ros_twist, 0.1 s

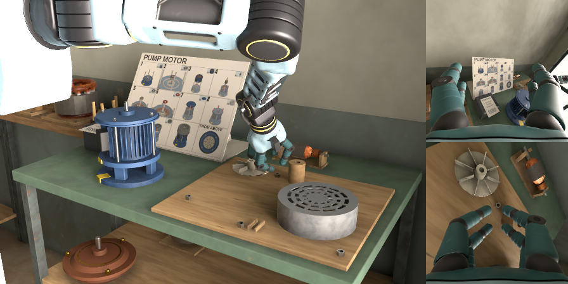R 522 -341 73, 58 8 -81, 68 -59 42, 16, tips 19 -16 131, 19 16 131, -19 16 131, -19 -16 131. L 412 365 404, 80 -60 -7, -55 -77 31, 112, tips 19 66 131, 19 -66 131, -19 -66 131, -19 66 131. Base. Camera -441 -784 472, 80 51 -32, 54 -84 -1

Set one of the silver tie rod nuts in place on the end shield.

right_twist: {linear: {x: 0.087, y: 0.016, z: -0.013}, angular: {x: 0.00, y: 0.00, z: 0.00}}
right_gripper: {position: 0.016}
right_thumb: {thumb_x: 0.000, thumb_y: 0.000, thumb_z: 0.000}
right_index: {index_x: 0.000, index_y: 0.000, index_z: 0.000}
right_middle: {middle_x: 0.000, middle_y: 0.000, middle_z: 0.000}
right_ring: {ring_x: 0.000, ring_y: 0.000, ring_z: 0.000}
left_twist: {linear: {x: 0.000, y: 0.000, z: 0.000}, angular: {x: 0.00, y: 0.00, z: 0.00}}
left_gripper: {position: 0.112}
left_thumb: {thumb_x: 0.000, thumb_y: 0.000, thumb_z: 0.000}
left_index: {index_x: 0.000, index_y: 0.000, index_z: 0.000}
left_middle: {middle_x: 0.000, middle_y: 0.000, middle_z: 0.000}
left_ring: {ring_x: 0.000, ring_y: 0.000, ring_z: 0.000}
cmd_vel: {linear: {x: 0.000, y: 0.000}, angular: {z: 0.00}}
